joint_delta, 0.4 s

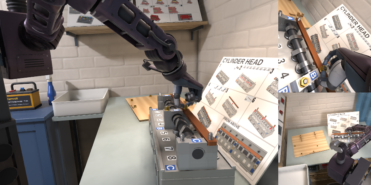R joints 56 118 -92 101 101 -19 -1, 262 -573 131, 0 0 -100, 94 -34 0, 8, tips 13 25 90, 18 53 92, 6 38 58, -8 34 53, -18 33 47. Torso joints 696. Base. Camera -214 -808 294, 74 64 -21, 65 -76 -5

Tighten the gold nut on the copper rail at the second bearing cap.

R500500500500500500500492t495507500i504491499m500500499r500500499l500500500
